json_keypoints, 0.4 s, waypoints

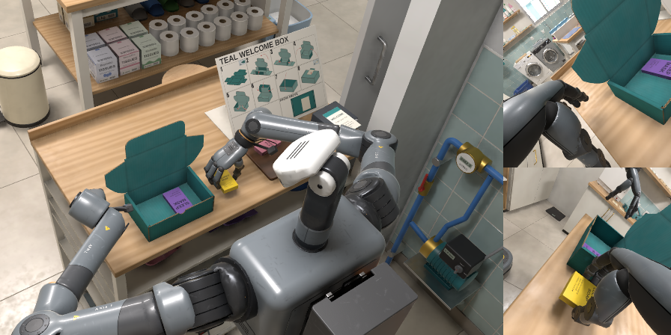R 554 -174 59, 1 1 -100, 6 100 2, 46, tips 17 14 124, 26 76 125, 6 76 125, -15 77 121. L 559 221 123, 1 -8 -100, -96 28 -3, 96, tips 17 13 122, 29 -106 124, 6 -107 125, -18 -107 121. Base. Camera -357 536 1357, 51 -45 -73, -57 -81 10
{"right": {"points": [552.8, -176.0, 178.8, 552.1, -207.1, 58.4, 555.9, -141.5, 59.3], "thumb": [16.7, 14.2, 123.7], "index": [26.2, 76.3, 124.7], "middle": [5.6, 76.5, 124.6], "ring": [-15.2, 76.6, 121.1]}, "left": {"points": [557.8, 231.2, 243.0, 503.3, 237.6, 121.6, 614.5, 204.6, 125.4], "thumb": [17.0, 13.2, 121.8], "index": [29.0, -105.9, 123.5], "middle": [5.6, -107.1, 124.6], "ring": [-18.0, -106.7, 121.1]}, "base": [0.0, 0.0, 0.000]}

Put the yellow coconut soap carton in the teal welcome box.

{"right": {"points": [557.8, -129.1, 239.0, 557.9, -152.0, 118.5, 558.8, -101.3, 119.6], "thumb": [17.0, 24.5, 122.6], "index": [26.3, 70.9, 123.9], "middle": [5.6, 73.8, 124.1], "ring": [-15.2, 75.1, 120.9]}, "left": {"points": [557.5, 231.3, 243.2, 503.1, 237.7, 121.8, 614.2, 204.7, 125.6], "thumb": [17.2, 13.3, 122.0], "index": [28.8, -106.1, 123.5], "middle": [5.6, -107.4, 124.5], "ring": [-18.4, -106.9, 121.0]}}
